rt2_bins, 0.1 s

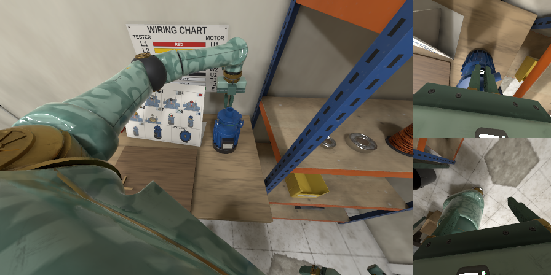R 258 -288 -13, 0 -1 -100, -12 -99 1, 110. L 592 270 211, 0 0 -100, 59 -81 0, 10. Base. Head 36 50. Camera 120 45 593, 52 38 -77, 59 -81 0

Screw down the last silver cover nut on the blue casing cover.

0 128 128 128 128 128 128 0 128 128 128 128 128 124 255 128 128 128 128 128
